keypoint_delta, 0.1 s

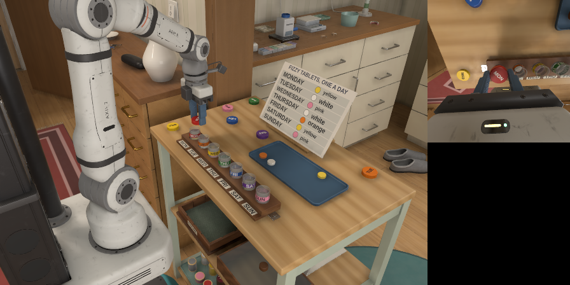R -60 541 977, 1 100 0, 55 0 -83, 40. Base. Camera 627, -1 54 84, 100 2 0

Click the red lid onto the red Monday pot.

R489512493505500491494500508 B500500500
